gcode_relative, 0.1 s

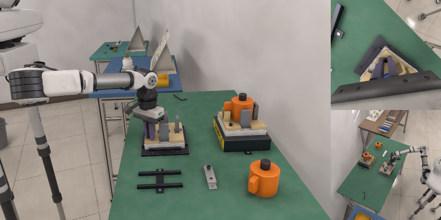R 696 -47 55, 0 0 -100, -85 52 0, 12. Base. Camera 864 -930 559, -11 91 -41, 99 10 -4

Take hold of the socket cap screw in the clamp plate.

G91 G1 X0.0 Y0.1 Z1.0 A0.2 B0.0 C-2.4 S21.7
